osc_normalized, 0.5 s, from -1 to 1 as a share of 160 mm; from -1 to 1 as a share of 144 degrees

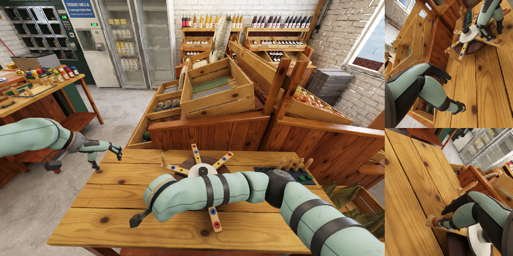R 359 99 930, -6 -5 -100, 94 34 -7, 10, tips 14 27 106, 19 48 106, 3 49 105. L 452 305 1011, 0 0 -100, -63 77 0, 58, tips 13 -3 105, 18 -75 105, 3 -75 105. Base. Head 1 32. Camera 133 4 1413, 79 1 -61, 1 -100 0

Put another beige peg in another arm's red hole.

[0.007, -0.006, 0.035, 0.000, 0.000, 0.000, 0.33, -0.007, -0.059, -0.011, -0.005, 0.063, -0.005, -0.001, 0.091, -0.004, 0.000, 0.000, 0.000, 0.000, 0.000, 0.000, -0.46, 0.000, 0.000, 0.000, 0.000, 0.000, 0.000, 0.000, 0.000, 0.000, 0.000, 0.000, 0.000, 0.000, 0.000]
